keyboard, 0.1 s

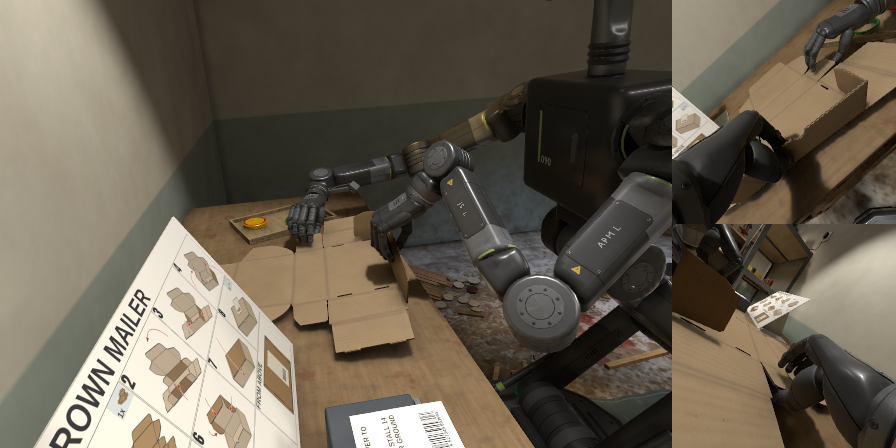R -88 441 956, -9 78 -62, -23 -62 -75, 32, tips 15 23 124, 21 70 126, 4 70 125, -12 71 122, -27 73 109. L 92 395 779, 1 99 10, 100 0 -6, 0, tips 16 -36 123, 21 -49 125, 6 -48 123, -13 -46 121, -28 -49 109. Base. Camera 1277, -2 39 92, 100 6 0

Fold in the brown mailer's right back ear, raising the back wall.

R> f2 s1 i1 q1 x1 L> f11 thumb 0 4 3 index 0 -3 2 ring 0 -1 1
